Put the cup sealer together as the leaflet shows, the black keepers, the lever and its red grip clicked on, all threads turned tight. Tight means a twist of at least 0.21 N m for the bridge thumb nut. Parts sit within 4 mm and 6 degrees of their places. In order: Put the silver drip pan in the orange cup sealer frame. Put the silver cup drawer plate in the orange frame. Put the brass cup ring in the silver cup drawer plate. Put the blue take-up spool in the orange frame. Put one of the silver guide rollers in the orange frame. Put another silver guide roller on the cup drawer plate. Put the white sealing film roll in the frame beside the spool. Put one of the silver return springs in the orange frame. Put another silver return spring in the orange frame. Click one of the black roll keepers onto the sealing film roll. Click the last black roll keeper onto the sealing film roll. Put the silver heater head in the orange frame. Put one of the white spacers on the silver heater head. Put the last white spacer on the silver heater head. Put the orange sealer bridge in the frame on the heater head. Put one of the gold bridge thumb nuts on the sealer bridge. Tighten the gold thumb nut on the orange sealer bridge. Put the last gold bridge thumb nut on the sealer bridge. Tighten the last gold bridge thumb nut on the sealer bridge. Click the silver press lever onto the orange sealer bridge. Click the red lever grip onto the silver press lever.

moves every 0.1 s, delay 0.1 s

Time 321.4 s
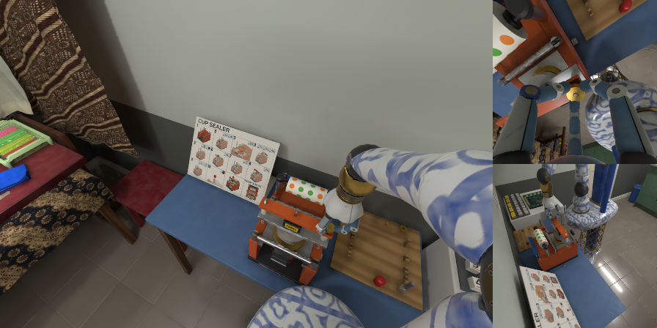C546 R558636325500600500502500400021t500484644i515508644m480511646e547531257

Rt500508496i485496493m515489492
R501500500t500501500i500500501m501500500
R501499500t500499500i501501500m499500500
R500496500t500498500i501501500m499500500
R500484500500499500500t500498499i501502499m499500499
R502473500501497500500t500498500i502502500
R512477501501494500500t500492501i507505501m496503500
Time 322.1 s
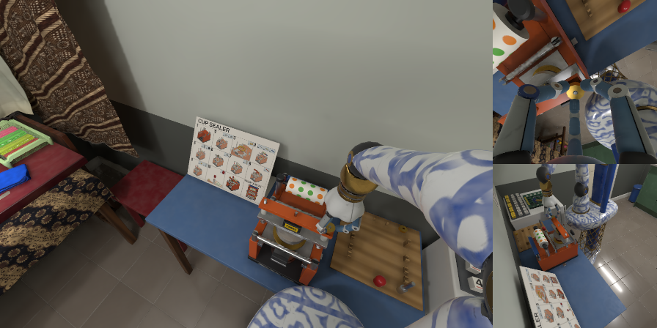C546 R558633326500600500502500400026t500482644i517509645m478512646e546530255

R524489504500489499500t500490502i508505502
R537503508500482499500t500491502i507505501
R546512510501476499500i504503501
R551518511501472499500
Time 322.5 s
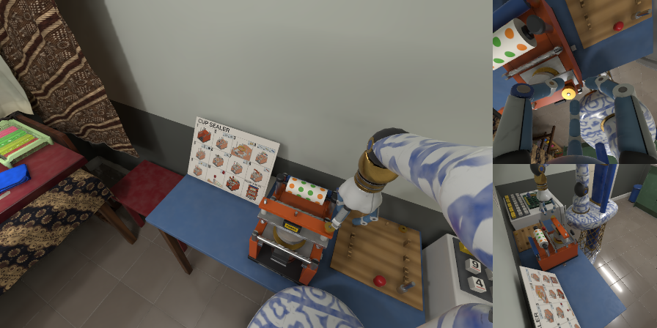C546 R568627327501600501519501402041t500472645i525514646m474515646e547531256

R551521511501469498500t500499501
R549523511502467497500m499501501
R548524512502465497500t500499500
R548525512502463497500
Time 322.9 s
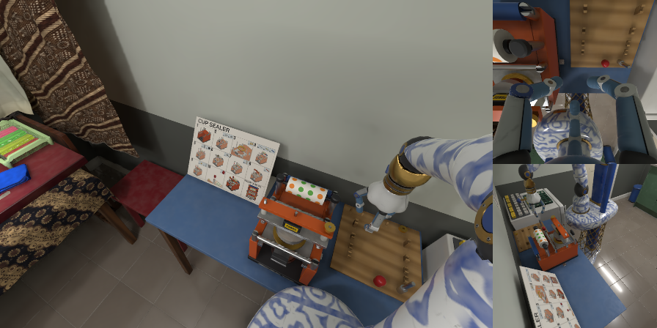C546 R587635332501600502556501417044t500470646i526515646m474515646e555533268

R548526513502462496500
R547527513501462496500
R546527513501462496500
R545528514502463496500
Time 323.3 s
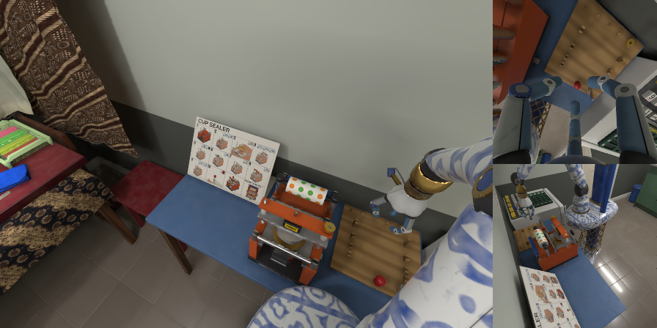C546 R611647338503600505594499466046t500469646i526515646m473516647e569540280

R545529514502463495500
R544530515501463495500
R544531516501465495500e542532509
R543532515501467495500e541536507
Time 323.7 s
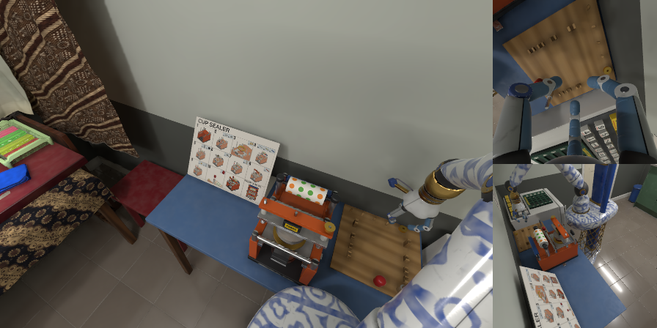C546 R630660345504600508598494521046t500469646i526515646m473516647e586551288

R542533515501468496500
R540535516501470496500
R539536516501474495500
R533538514501480496500
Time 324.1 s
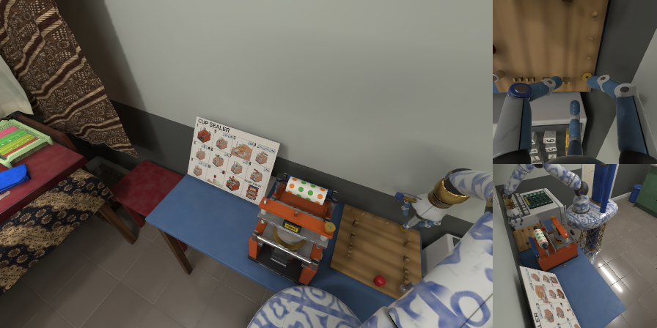C546 R647672350505599510580490560046t500469646i526515646m473516647e603569291

R525539512501485497500
R514534508501492498500
R505526504
R501514502
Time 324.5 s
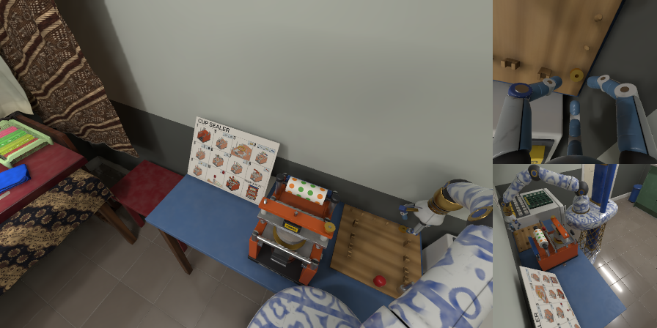C546 R660690356506599511559488580046t500469646i526515646m473516647e611587295

R500505501
hold
hold
hold
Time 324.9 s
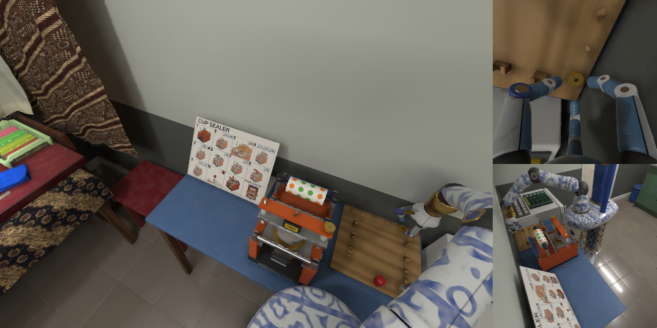C546 R660694357506599512559487579046t500469646i526515646m473516647e611590296

R500510503t500504500i496498500m505497499
R501520505
R501522505500499499500t500504500i496498500m505497500
R501517503501499499500t500504500i496498500m504498500
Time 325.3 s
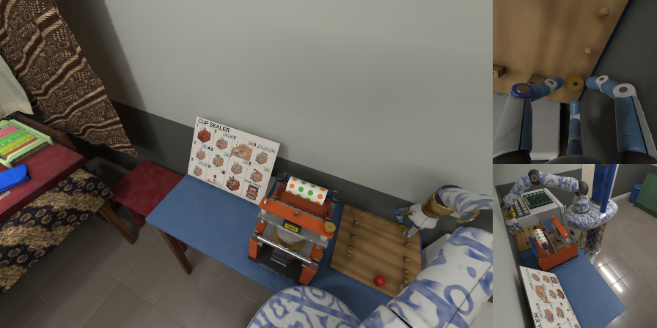C546 R661698358506599512559487579040t500472646i524514646m476514646e612594297

R500509501t500504500i496498500m504498500
R500503500t500504500i496497500m504497500
Rt500503501i496497500m504497500
Rt500503501i496497500m504498500
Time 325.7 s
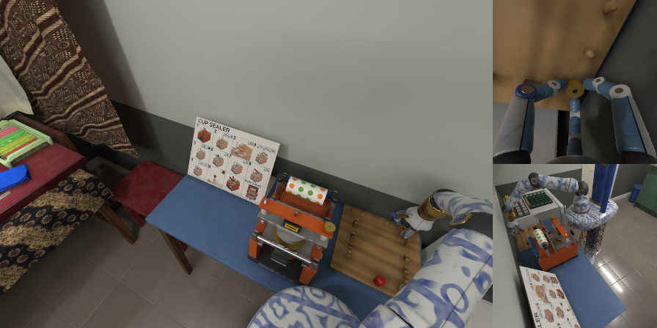C546 R661703358507599513559486580029t500477646i519511646m481511646e612597298

Rt500498500i500500499m504498500
Rt500504498i493496497m506496497
Rt500514493i481489489m518490489
Rt500523489i471484481m527485481
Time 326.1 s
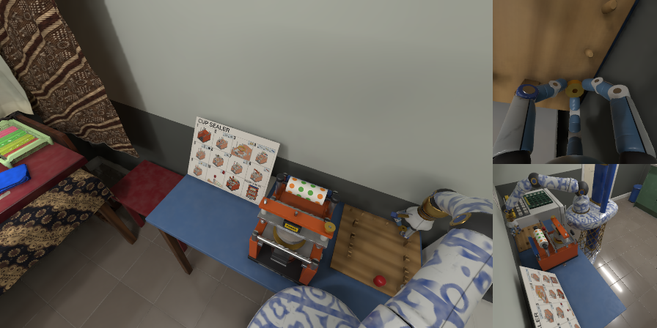C546 R661703358507599513559486580026t500477646i519511647m483510647e612597298

R500498500t500524487i470483478m529484479
R500486500500498500500t500523488m528485480
R498471499499495499500i470482479
R492459492498488499500
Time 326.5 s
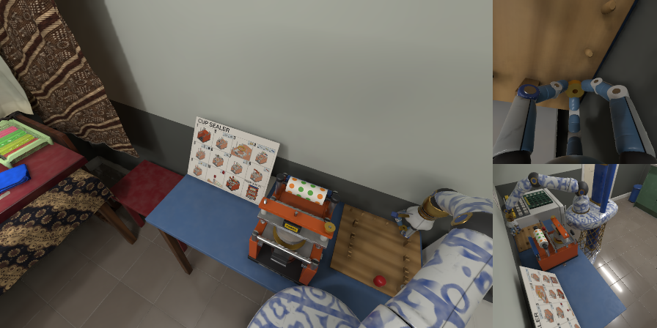C546 R661701358507599513558486580022t500480645i517510646m485508645e612595297

R485454486497480498500
R478455480496474498500
R472457477496471498500
R468460476495469498500
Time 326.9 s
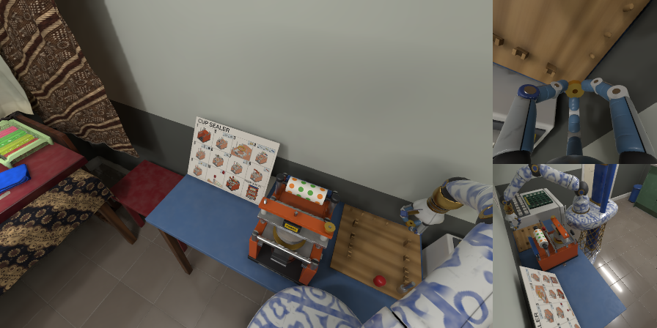C546 R655682353507599511533487593022t500480645i517510646m484508645e608577291

R466462477495467498500
R464464478494465499500
R462465478494463499500i471481479m529487480e482468473
R461467480494462499500
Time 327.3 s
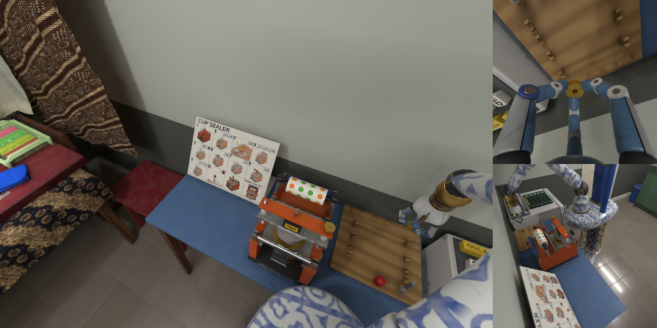C546 R642668344507599508491492599022t500480645i517510646m484508645e600558280

R460468481494462500500
R459470484494462501500
R459471485495462501500
R459473487495462501500
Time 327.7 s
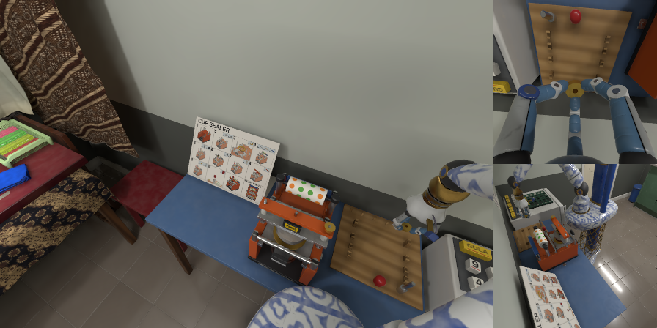C546 R625653335506600504439501579022t500480645i517509646m485508645e590546270

R458474489495462501500
R457475491495462502500
R456475491495462502500
R455476493495462502500
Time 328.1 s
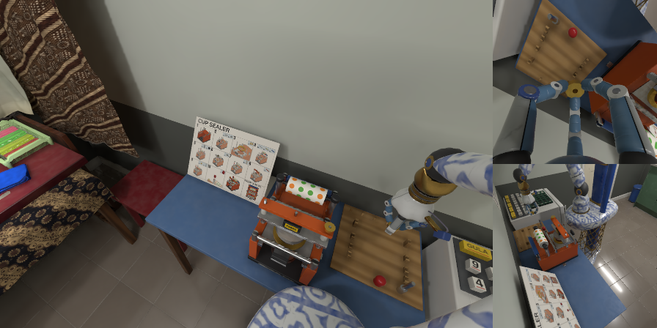C546 R605640329505600499404505527022t500480645i517509646m485508645e578538262

R453477495495462503500e473490491
R452479498495462503500
R451479499495462504500
R449480501495462504500
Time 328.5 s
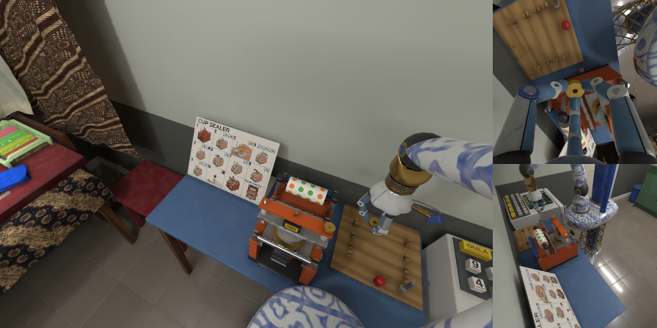C546 R587632327505600496403504477022t500480645i517509646m485508645e564533259

R448482504496462505500m527486481
R447484506496464505500
R447485508496465505500
R446487512497467505500
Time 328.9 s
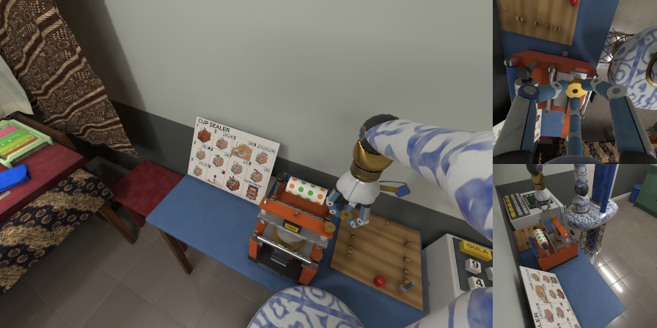C546 R562623328504599491435495424022t500480645i517509646m485508645e551531258

R447489515497470505500
R447493518497472505500
R448497521498475505500
R449501523499483504500
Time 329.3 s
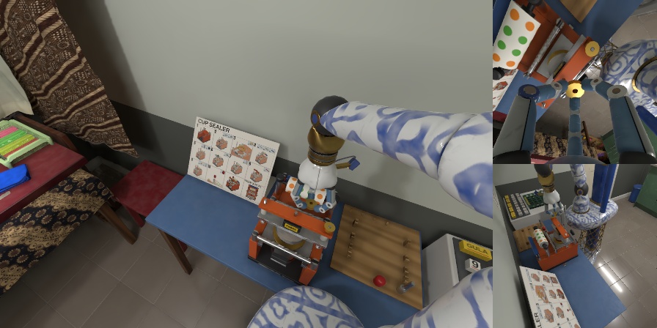C546 R542618333504599488471489405022t500480645i517509646m485508645e563534268

R452505525499491503500
R459512524500496502500
R469519520
R483522512i469482478m528487482
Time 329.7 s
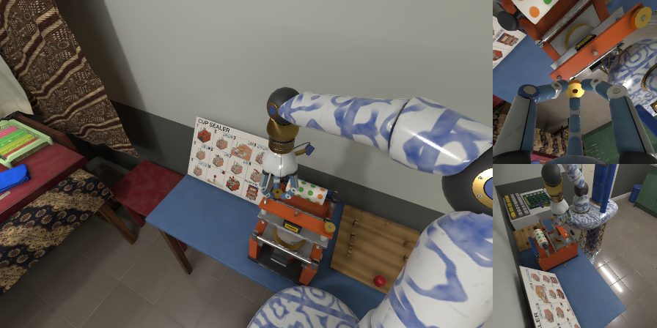C546 R519621343503599486494486401022t500480645i517509646m485508645e565542288

R494522505
R499513501
R500504500
hold
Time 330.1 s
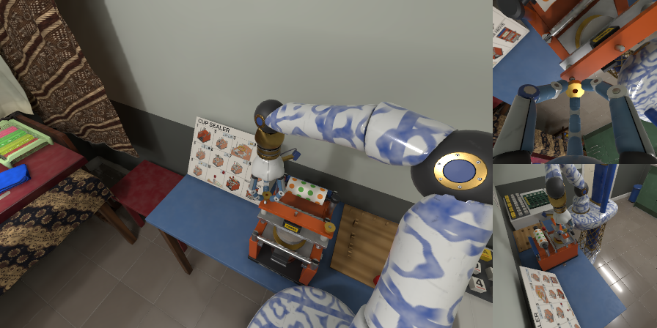C546 R514629347502599486494486401022t500480645i517509646m485508645e564546295

hold
hold
hold
hold
R499501499502500499500
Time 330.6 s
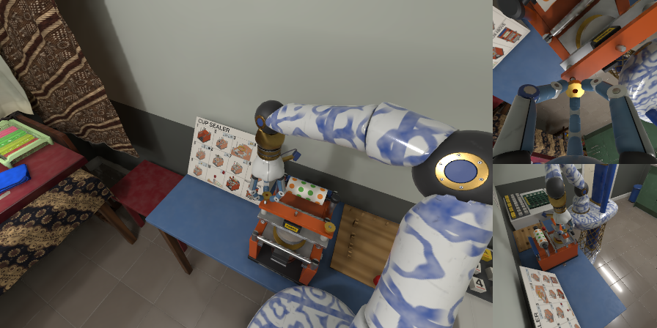C546 R514630347502599487494487401022t500480645i517509646m485508645e564546295

R498503498504500499500
R498506498503500499500
R500508499
R500509500
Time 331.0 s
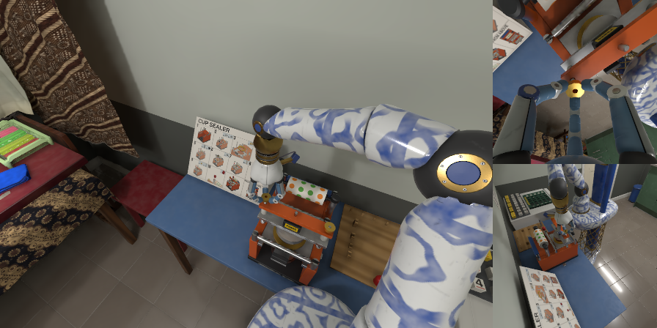C546 R514632347503599490494491401022t500480645i517509646m485508645e563545294

R500509500
R501505500
hold
hold
R500501500
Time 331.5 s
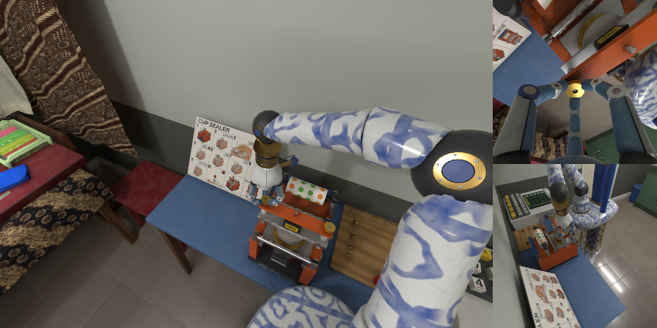C546 R514634347503599490494491401022t500480645i517509646m485508645e564546295

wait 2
R501501500500524500500
R501501501500549500500
R501501500500559500500
R501501500500559501500
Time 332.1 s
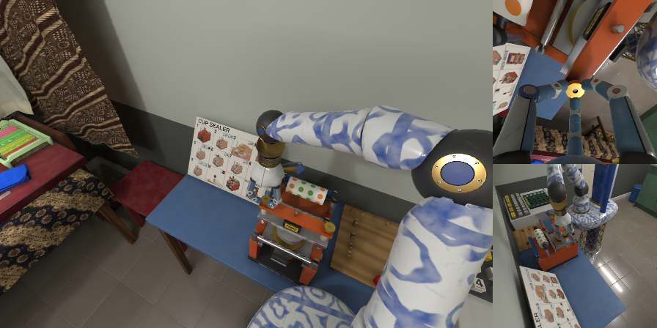C546 R514634347498600490450491414022t500480645i518509646m486509645e562544293

R501501500500559501500
R501501499500559500500t501523488i469483478m526487482
R501501499500559500500
R501501499500559500500
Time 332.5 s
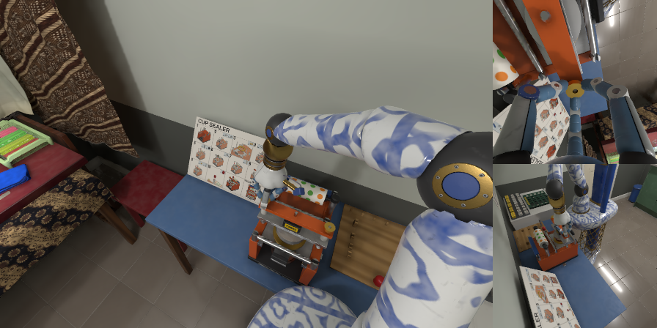C546 R514635347491600496402490484022t500480645i518509646m486509645e557539285

R501501499500559501500
R500501499500559501500
R500501499500559500500
R499501499500559500500
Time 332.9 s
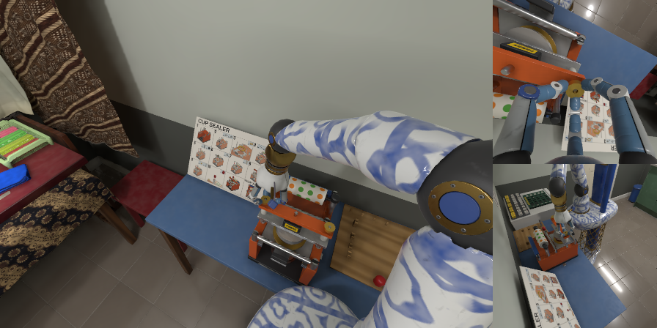C546 R514635347491599505426489566022t500480645i517509646m485509645e550535278

R499501499500559501500t501522488i469483478
R499501499500560501500
R499501500500559500500
R499501500500559500500
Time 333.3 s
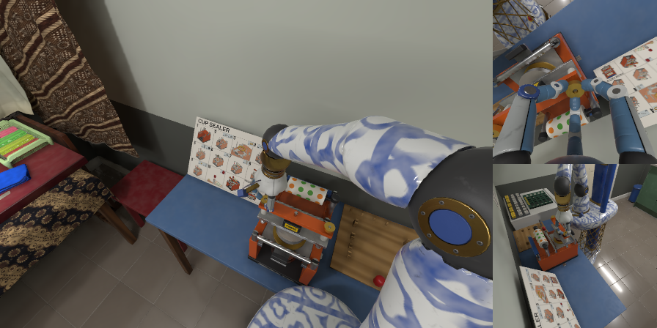C546 R514635347496599511494489599022t500480645i517509646m485509645e545534274

R498501500500559500500
R498501500500559500500t501522488m526487483
R498501501501559500500t501522488
R499501501501559500500t501522488i469483477
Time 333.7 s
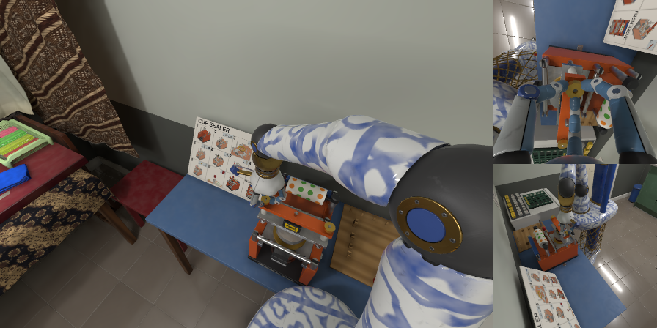C546 R514635346507599509580489559022t500480645i517510646m485509645e542534275

R499501501500559500500t501522488i468482477
R499501502500560500500t501522488
R500501502501559500500t501522488i469483478e497505511
R500501502501555500500t501522488
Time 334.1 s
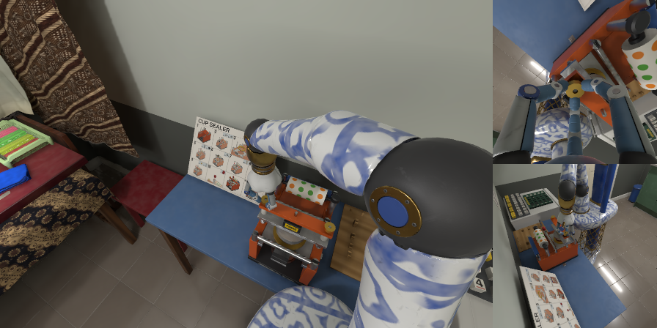C546 R514635346511599501596489475022t500481645i517510646m485509645e539536279

R500501501500535500500t501522488i469482477
Rt501522488i468481476
Rt501522488i469482477
Rt501522488i469482478
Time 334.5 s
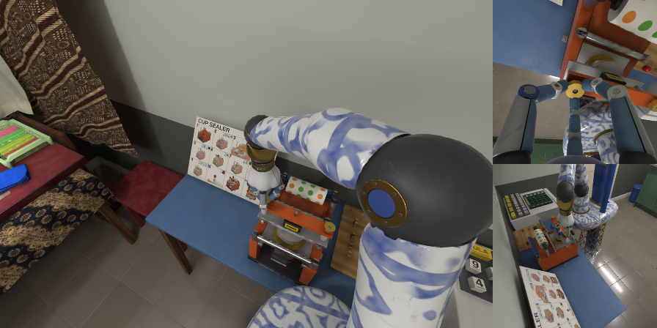C546 R514635346511599497578490438022t500481645i517510646m485508645e538537282

R501501501t501517492i476486485m521490488
R501501501500499500500t500506498i491495496m507496497
R501501501500498500500t500499500i501500500m499500500
R501499501500493500500t500499500i501500500m499500500
R501497501500485501500t500499500i501500500m499501500
R501498500500468503500t500498500i502501500
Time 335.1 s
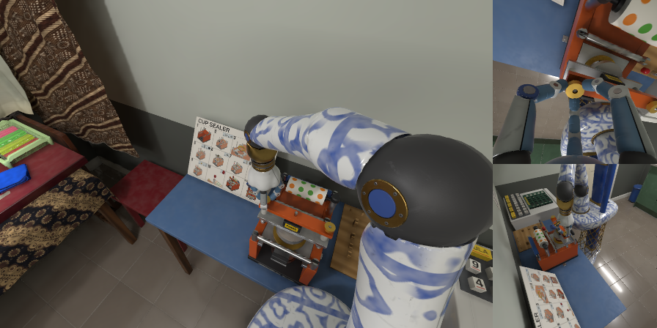C546 R514634346511599497581490442026t500478646i518511646m482509646e538537281

R501499500500452504500t500495500i505503500m497504500
R501499500500444504500t500495500i505503500m495505499
R501500500499443504500m495503500
R501500501497443504500
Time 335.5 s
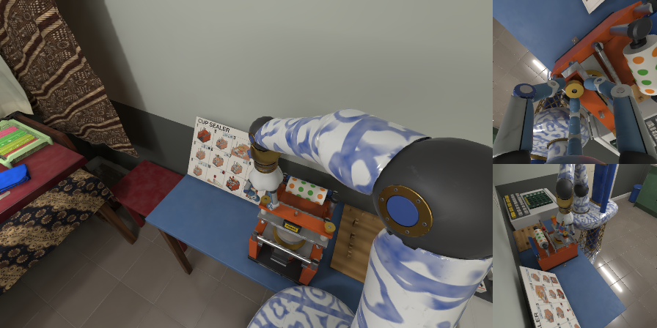C546 R514634347507600502599493492033t500475646i521513646m480511646e541536279

R500500501497442503500t500499501i501500500
R500500501498442502500
R500500500499443500500
R500500500500443500500
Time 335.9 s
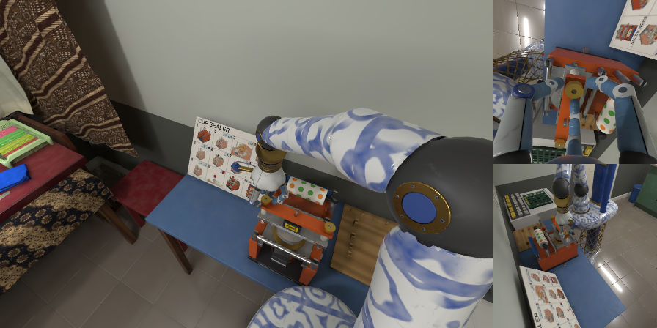C546 R514634347500600501562499578039t500472647i524514646m476513646e544536279

R500500500500442500500
R500500499500443500500e509501504
R500500499499443499500
R501499500500443499500
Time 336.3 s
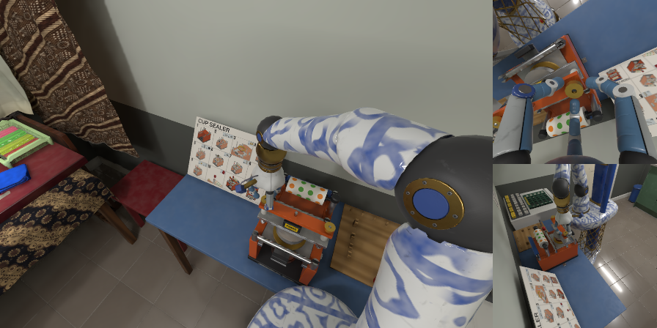C546 R514634347500600501480499598039t500472647i524514646m476513646e547536280

R500500500500443500500
R500500500500443500500
R500500500500443500500
R500500500500443500500
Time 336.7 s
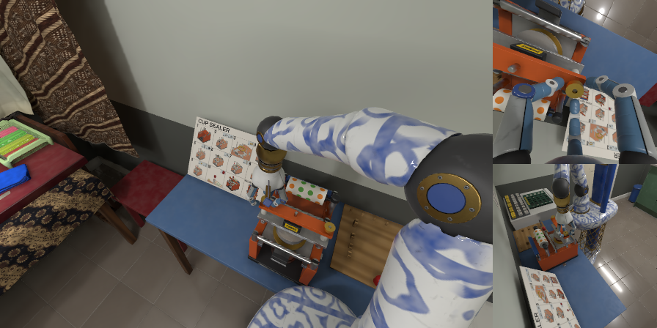C546 R514634347500600501413500548039t500472647i524514646m476513646e550537282

R500500500500443499500e514505507
R500500500500443499500
R500500500500443500500
R500499500500443500500
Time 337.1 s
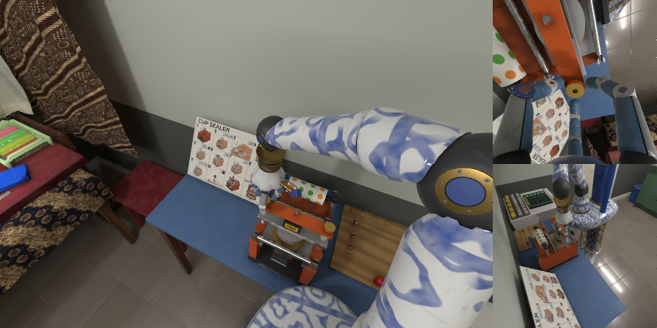C546 R514634347501600501407501464039t500472647i524514646m476513646e556539284

R500500500500443500500
R500500500500443500500
R500500500500443500500
R500502500500443499500
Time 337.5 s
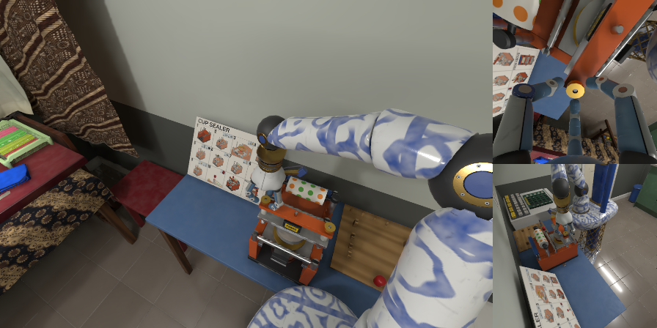C546 R514634347500600501457501410039t500472647i524514646m476513646e563542288

R500503500500447500500
R500502500500467500500
R501501500500489500500
hold
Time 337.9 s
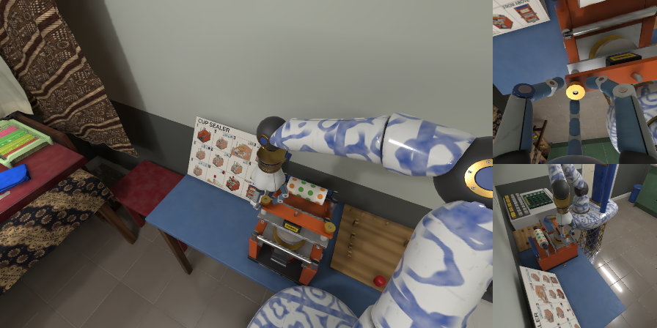C546 R514635347500600501537501407039t500472647i524514646m476513646e570547293

hold
R500500500500501500500t500503500i498499500m502499500
R499500500500502500500t500509500i493496500m507497500
R499499500500503500500t500512500i490494500m510495500
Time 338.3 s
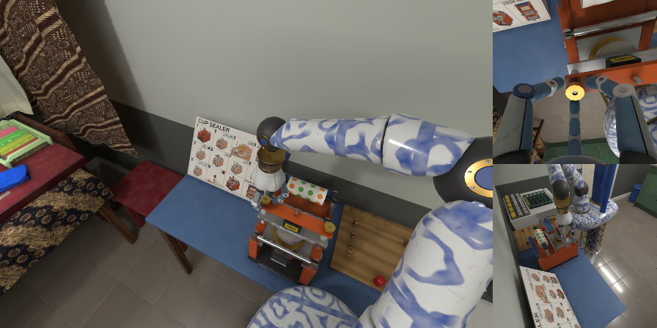C546 R514635347500600501538500407039t500473647i524514646m476513646e570547293

R500499500500506500500t500506500i492496500m507496500
R500500499500524500500t500505497i492496496m507496496
R500501499500545500500t500514492i481489488m518489488
R500500500500554500500t500523486i471485479m527484480
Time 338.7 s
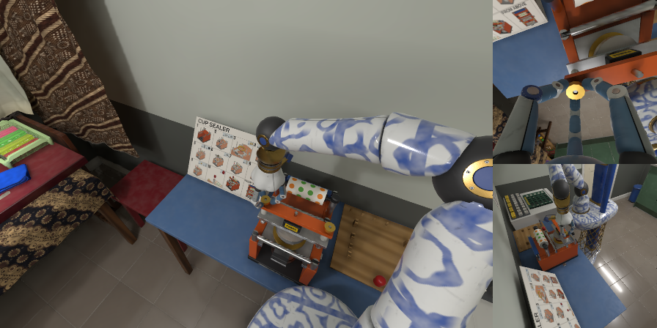C546 R514635347500600500521500402025t500480647i519510647m482511647e568545292

R500499500500555500500t500523486i471485479m527484480
R500499500500555500500i472485480m526483481
R500498500501555500500t500522487
R500498500500555500500
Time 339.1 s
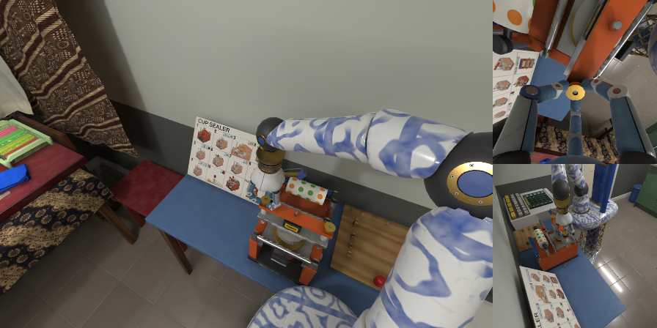C546 R514635347500600500442500418022t500482645i517510646m484511645e560541287

R500499500500555500500
R500499500500555500500
R500498500500555500500
R499498500500555500500
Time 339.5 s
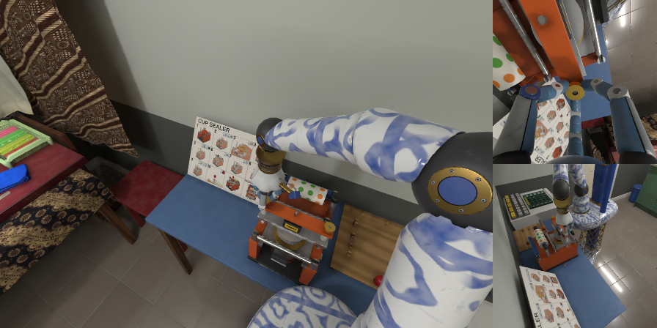C546 R514635347500600501401500488022t500482645i517510645m484510645e553538284

R499499500500555500500
R499499500500555500500e494498497
R500498500500555500500
R500498500500555500500
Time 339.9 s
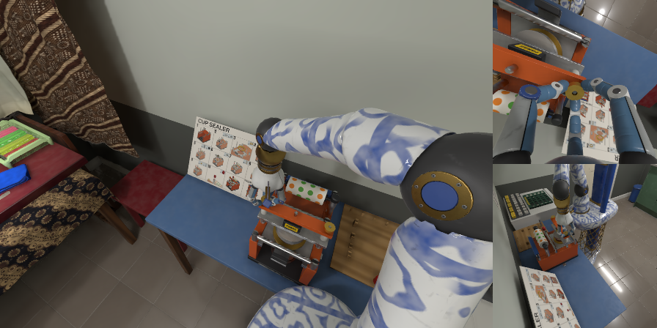C546 R514635347501600500424500566022t500481645i517509645m484510645e549537282

R499498500501555500500
R499499500501555500500t500523487i474484481m525482481
R499499500500555500500
R500498500500555501500
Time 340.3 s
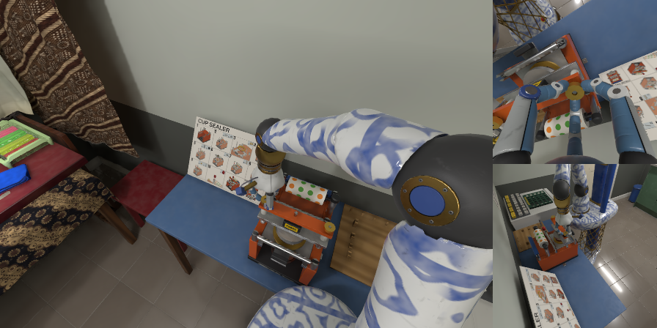C546 R514635347501600501498499600022t500481645i516510645m484510645e546536281

R500498500501555501500
R499499500501555500500
R499499500500555500500
R499498500500555500500
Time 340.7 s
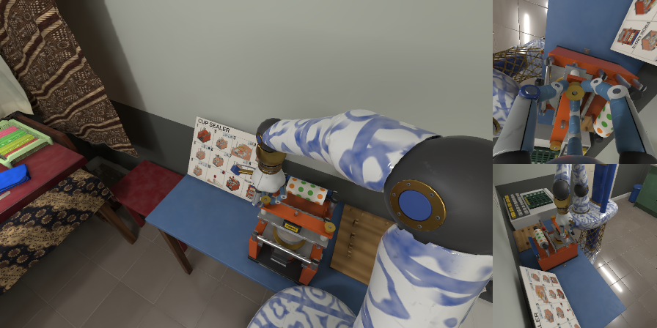C546 R514635347500600501565499576022t500481645i516510645m483509645e543536280

R500498500500555500500
R500499501500555500500
R500499501501555500500
R500498500501555500500i475483482
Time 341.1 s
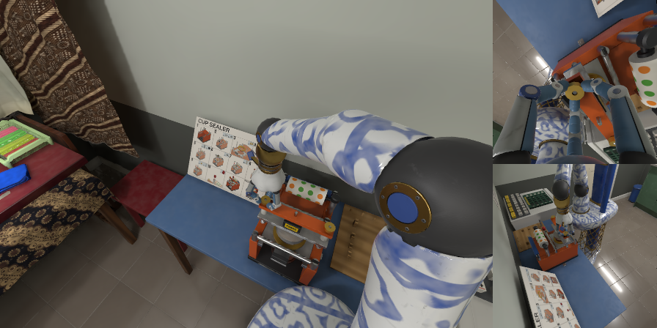C546 R514636347500600500600500492022t500481645i516510645m483509645e541536279

R500498500500551500500
R500499501500532500500
hold
hold
